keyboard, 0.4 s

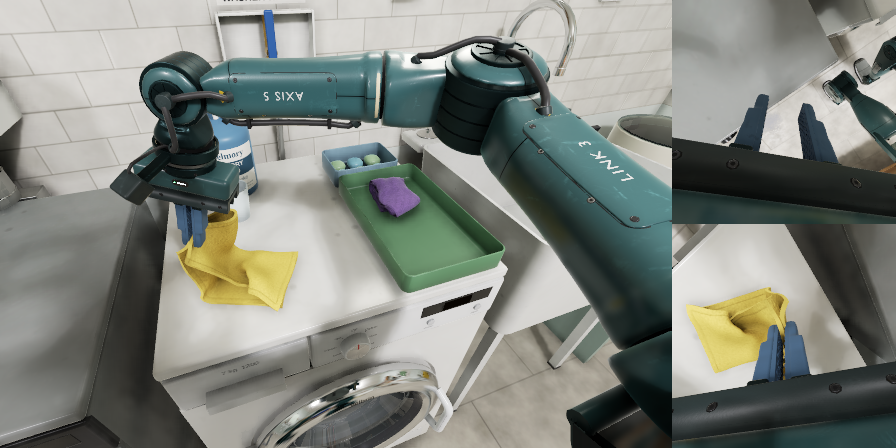R -204 302 344, -22 98 1, -97 -22 7, 5. L -430 285 147, 8 99 15, 88 0 -48, 32. Base. Head -20 39. Camera 1278, 0 63 78, 100 0 0

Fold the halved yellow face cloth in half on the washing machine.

R> a42 f7 w8 k1 l12 x5
